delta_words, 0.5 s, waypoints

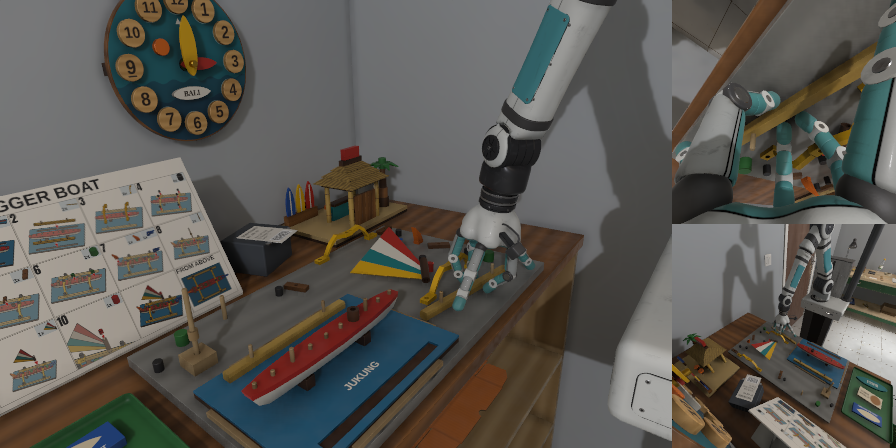R 236 396 736, -13 99 11, -62 -16 76, 26, tips 0 -21 146, 112 -36 130, 12 17 147, -12 17 146, -112 -36 130. Base. Camera 432, -2 35 94, 100 6 0

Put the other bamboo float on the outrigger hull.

R down 1 away 1 tipaway 0 close 10t500505500i500500500m496495500r504495500l498500499
